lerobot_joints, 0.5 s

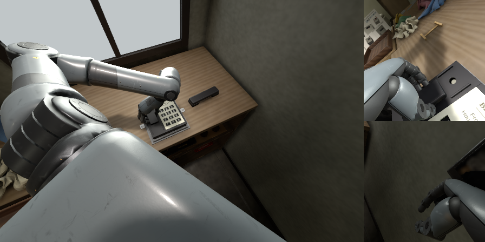R joints -43 37 49 136 69 -76 -9, 300 -520 193, 0 0 -100, 100 0 0, 7, tips 17 30 124, 25 63 125, 6 44 75, -13 40 67. L joints 22 82 -51 131 79 -106 -156, 319 360 63, 1 1 -100, 85 -52 0, 34, tips 17 -21 123, 26 -72 124, 6 -72 125, -15 -71 121. Torso joints 689. Base. Head 34 60. Camera 105 38 627, 41 28 -87, 56 -83 0
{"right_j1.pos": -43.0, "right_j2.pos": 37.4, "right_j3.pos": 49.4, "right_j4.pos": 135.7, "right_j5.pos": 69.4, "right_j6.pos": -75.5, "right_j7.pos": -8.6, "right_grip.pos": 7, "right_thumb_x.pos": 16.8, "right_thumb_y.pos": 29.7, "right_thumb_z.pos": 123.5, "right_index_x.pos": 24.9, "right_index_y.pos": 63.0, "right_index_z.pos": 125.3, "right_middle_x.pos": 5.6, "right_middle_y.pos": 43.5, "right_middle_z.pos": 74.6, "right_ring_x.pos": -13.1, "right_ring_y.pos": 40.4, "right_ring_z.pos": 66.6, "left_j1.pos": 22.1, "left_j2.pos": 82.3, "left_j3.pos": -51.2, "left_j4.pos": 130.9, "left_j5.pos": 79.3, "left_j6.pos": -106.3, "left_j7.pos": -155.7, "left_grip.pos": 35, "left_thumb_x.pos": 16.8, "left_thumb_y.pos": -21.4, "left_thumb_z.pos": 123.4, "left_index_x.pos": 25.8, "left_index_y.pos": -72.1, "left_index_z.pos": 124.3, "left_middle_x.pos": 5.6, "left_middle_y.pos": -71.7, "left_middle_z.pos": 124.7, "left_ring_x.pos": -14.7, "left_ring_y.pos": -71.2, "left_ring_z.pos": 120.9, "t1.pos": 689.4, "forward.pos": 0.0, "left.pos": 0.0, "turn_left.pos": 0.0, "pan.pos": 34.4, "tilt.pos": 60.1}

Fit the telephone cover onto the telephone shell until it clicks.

{"right_j1.pos": -43.0, "right_j2.pos": 37.4, "right_j3.pos": 49.3, "right_j4.pos": 135.6, "right_j5.pos": 69.3, "right_j6.pos": -75.5, "right_j7.pos": -8.6, "right_grip.pos": 8, "right_thumb_x.pos": 16.9, "right_thumb_y.pos": 29.6, "right_thumb_z.pos": 123.6, "right_index_x.pos": 25.1, "right_index_y.pos": 63.5, "right_index_z.pos": 125.1, "right_middle_x.pos": 5.6, "right_middle_y.pos": 43.5, "right_middle_z.pos": 74.7, "right_ring_x.pos": -13.2, "right_ring_y.pos": 40.4, "right_ring_z.pos": 66.4, "left_j1.pos": 22.9, "left_j2.pos": 81.8, "left_j3.pos": -53.3, "left_j4.pos": 129.9, "left_j5.pos": 78.4, "left_j6.pos": -105.1, "left_j7.pos": -155.8, "left_grip.pos": 20, "left_thumb_x.pos": 18.4, "left_thumb_y.pos": -52.6, "left_thumb_z.pos": 113.4, "left_index_x.pos": 24.9, "left_index_y.pos": -57.7, "left_index_z.pos": 121.0, "left_middle_x.pos": 5.6, "left_middle_y.pos": -59.6, "left_middle_z.pos": 121.4, "left_ring_x.pos": -13.7, "left_ring_y.pos": -65.1, "left_ring_z.pos": 119.3, "t1.pos": 690.1, "forward.pos": 0.0, "left.pos": 0.0, "turn_left.pos": 0.0, "pan.pos": 34.3, "tilt.pos": 60.1}
